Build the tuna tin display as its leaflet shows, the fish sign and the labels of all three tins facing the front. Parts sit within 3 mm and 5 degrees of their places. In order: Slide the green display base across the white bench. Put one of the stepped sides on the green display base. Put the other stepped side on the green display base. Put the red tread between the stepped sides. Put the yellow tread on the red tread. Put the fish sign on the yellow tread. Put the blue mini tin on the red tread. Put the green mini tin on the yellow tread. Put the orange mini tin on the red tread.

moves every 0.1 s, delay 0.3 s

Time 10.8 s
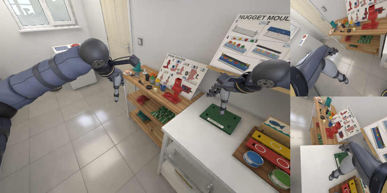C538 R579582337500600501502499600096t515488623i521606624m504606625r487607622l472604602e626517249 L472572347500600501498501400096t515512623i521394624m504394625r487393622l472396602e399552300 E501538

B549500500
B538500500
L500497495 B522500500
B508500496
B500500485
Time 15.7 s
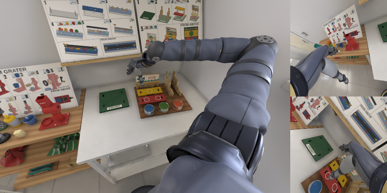C544 R489588372492599511433487573096t515488623i521606624m504606625r487607622l472604602e589538331 L393570291500600500570500429096t515512623i521394624m504394625r487393622l472396602e376550205 E455544

R489521495505498505500e495557495
R483517493505498506500e490553495
R480514490505498506500e487550494
R479510489505497505500e484544494
R479507489504497505500e484537495
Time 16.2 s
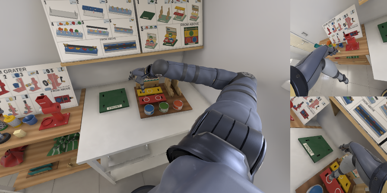C544 R489600373483596520434474570096t515488623i521606624m504606625r487607622l472604602e592569328 L393570291500600500570500429096t515512623i521394624m504394625r487393622l472396602e376549205 E455544

R481504490503498504500e485529496
R484502492503498503500e487523497
R489500494502499502500
R494500497501500502500
hold
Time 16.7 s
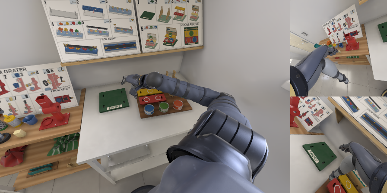C544 R478605368473593526434462565096t515488623i521606624m504606625r487607622l472604602e584590326 L393570291500600500570500429096t515512623i521394624m504394625r487393622l472396602e376549205 E455544

hold
hold
hold
R498502503t500501501i500499501m500498500r500498500l500499501 L500501501500502500500
R495504506t500510501i500490501m500490500r500490500l500493504 L501503503500504500500
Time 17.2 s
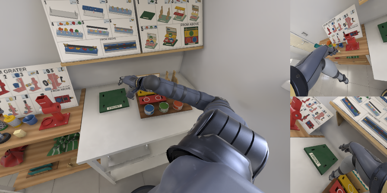C544 R474605367471591528434459563096t515488623i521606624m504606625r487607622l472604602e581595325 L393570291500600500570500429096t515512623i521394624m504394625r487393622l472396602e376549205 E455544

R490507511500501500500t500511501i500487501m500488500r500488500l500492504 L501505506500507500500
R487509516500502500500t500515501i500487500m500488500r500488500l501492504 L502508510500510500500
R485511520500503500500t500513500i500488500m500488500r500488500l501491504 L502511513500514500500
R483512522500503500500t500513500i500488500m500488500r500488500l500492503 L503513516500518500500
R479515526500504500500t500512500i500487500m500488500r500488500l500490502 L503515518500521500500
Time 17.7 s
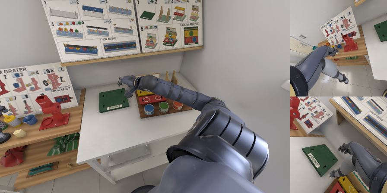C544 R471608370471591528435459564083t515498624i521594625m504596625r488596622l472597606e579596326 L394571293500600500565500424096t515512623i521394624m504394625r487393622l472396602e376550205 E455544

R475518531500504500500t500512500i500488500m500488500r500488500l500487501 L504516520501522500500
R471521536500505500500t500510500i500488500m500488500r500488500l500489500 L504517521501522500500
R469522540501506500500t500509500i500495500m500489500r500489500l500490500 L504517521500523500500
R468523541501506500500t500503500i500495500m500495500r500495500l500492500 L503517520500523500500
R468523540501506501500t500502500m500496500r500497500l500496500 L503517520501523500500
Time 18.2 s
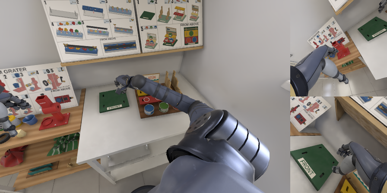C544 R461616385473592530439460568045t515517624i521575625m504578625r488578622l473581610e564604328 L396579302500600500534500406096t515512623i521394624m504394625r487393622l472396602e376556207 E455544

R469522539501506501500i500499500m500499500l500497500 L504516520501523500500
R471520537501505500500t500507498i500496499m500497499 L504516520500522500500e506507517
R475518533501504500500t500503500i500499500m500499500 L504515519500521500500e506505516
R479516529501504500500t500507499i500496499m500498499 L504515517501519500500
R481514525501504501500t500499501i500501501m500500501 L503512514501516500500
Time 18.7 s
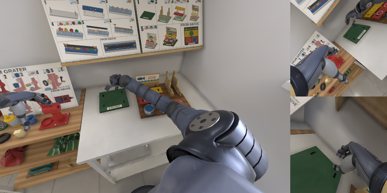C544 R444628406477592532446460574032t515523624i521569625m504569625r488570622l472572610e539608331 L398588313500600500492500400096t515512623i521394624m504394625r487393622l472396602e378563214 E455544

R483511522501504501500i500501500m500501500 L502509511500513500500
R488509516 L502506507500509500500
R492506510i500501500 L502503504500505500500
R497502505500501500500 L501501502
hold
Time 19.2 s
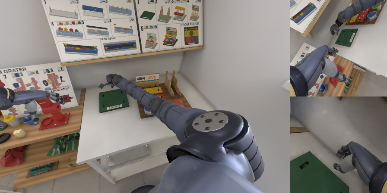C544 R434635420479591534451460577027t515526624i521568625m504568625r488569622l472571610e519603332 L400595321500600500462500407096t515512623i521394624m504394625r487393622l472396602e382565222 E455544

hold
hold
hold
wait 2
R501505500
R501511499
